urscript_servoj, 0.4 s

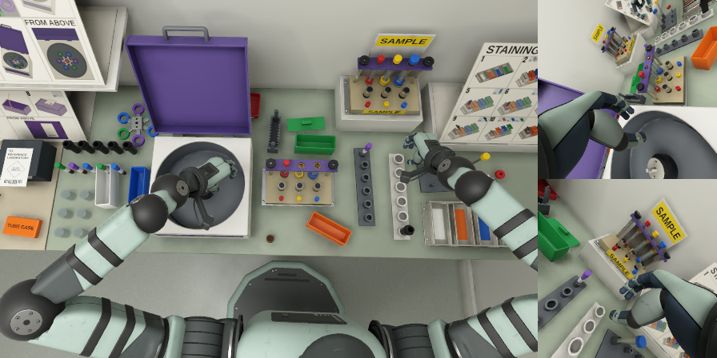R joints 151 43 27 113 40 -1 -30, 527 -271 181, 2 3 -100, 100 2 2, 29, tips 13 18 105, 20 60 106, 6 60 105, -8 34 55. L joints 162 57 35 128 41 -16 -56, 426 201 214, 0 -1 -100, -78 63 -1, 34, tips 13 -16 104, 20 -63 105, 5 -63 106, -8 -34 55. Torso joints 666. Base. Camera 228 81 1036, 25 1 -97, 4 -100 0
servoj([2.6426, 0.7540, 0.4742, 1.9718, 0.6919, -0.0119, -0.5232]) # right
rq_move(162) # right
set_thumb([0.013, 0.018, 0.105]) # right
set_index([0.020, 0.060, 0.106]) # right
set_middle([0.006, 0.060, 0.105]) # right
set_ring([-0.008, 0.034, 0.055]) # right
servoj([2.8250, 0.9875, 0.6113, 2.2326, 0.7224, -0.2792, -0.9810]) # left
rq_move(147) # left
set_thumb([0.013, -0.016, 0.104]) # left
set_index([0.020, -0.063, 0.105]) # left
set_middle([0.005, -0.063, 0.106]) # left
set_ring([-0.008, -0.034, 0.055]) # left
set_torso([0.666])
set_base([0.000, 0.000, 0.0000])

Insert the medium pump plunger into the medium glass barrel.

servoj([2.6870, 0.9213, 0.3386, 1.7810, 0.6721, -0.1314, -0.8381]) # right
set_thumb([0.012, 0.018, 0.105]) # right
set_index([0.020, 0.061, 0.106]) # right
set_middle([0.006, 0.061, 0.105]) # right
set_ring([-0.008, 0.034, 0.054]) # right
servoj([2.8230, 0.9872, 0.6106, 2.2324, 0.7217, -0.2775, -0.9819]) # left
rq_move(146) # left
set_thumb([0.013, -0.016, 0.105]) # left
set_middle([0.005, -0.063, 0.105]) # left
